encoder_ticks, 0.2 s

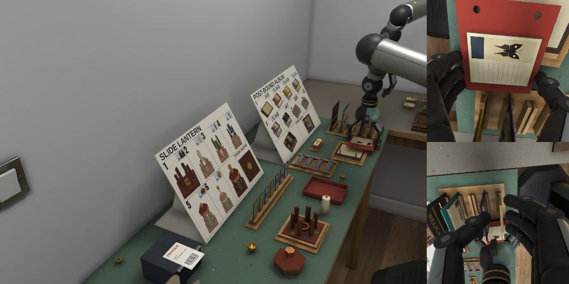R joints 137 58 -127 133 -78 20 -20, 399 -291 187, 0 0 -100, -100 1 0, 18, tips 0 -19 145, 23 17 147, 0 17 147, -23 17 147. L joints 103 -16 -115 87 -64 15 17, 413 -137 29, -1 4 -100, 100 6 -1, 96, tips 0 60 145, 23 -53 146, 0 -53 146, -23 -53 147. Torso joints 708. Base. Camera 214 1349 785, 47 -75 -47, -86 -51 -5
3608,2707,603,3557,1163,2274,1817,18,0,-19,145,23,17,147,0,17,147,-23,17,147,3216,1865,735,3034,1323,2216,2238,96,0,60,145,23,-53,146,0,-53,146,-23,-53,147,708,0,0,2048

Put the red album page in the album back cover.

3608,2707,603,3557,1163,2274,1818,18,0,-18,145,23,16,147,0,17,147,-23,17,147,3249,1887,762,3060,1304,2235,2237,81,0,50,146,23,-48,147,0,-47,147,-23,-48,147,708,0,0,2048
